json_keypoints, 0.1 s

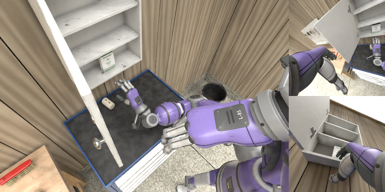R 558 -376 1214, 84 -52 -16, -1 -30 95, 68, tips 15 6 124, 21 89 126, 4 88 125, -13 89 122. L 291 -6 1579, 0 0 -100, -100 0 0, 96, tips 15 12 123, 21 -106 124, 4 -106 125, -13 -107 122. Camera 387 125 1909, 4 -56 -82, -100 -8 0
{"right": {"points": [457.9, -313.4, 1232.6, 558.9, -363.1, 1172.0, 557.9, -389.5, 1255.8], "thumb": [14.9, 5.8, 124.0], "index": [20.8, 89.4, 125.6], "middle": [4.0, 88.0, 125.4], "ring": [-12.5, 89.1, 121.7]}, "left": {"points": [291.0, -5.4, 1699.0, 232.8, -5.6, 1579.1, 348.8, -5.5, 1579.0], "thumb": [15.0, 12.0, 123.1], "index": [21.1, -105.6, 124.2], "middle": [3.9, -106.2, 125.3], "ring": [-12.6, -106.9, 121.5]}}

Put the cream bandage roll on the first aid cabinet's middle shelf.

{"right": {"points": [461.2, -312.3, 1219.1, 553.9, -367.2, 1150.4, 569.0, -378.7, 1236.4], "thumb": [14.9, 5.1, 124.1], "index": [20.8, 88.5, 125.8], "middle": [4.1, 89.0, 125.4]}}
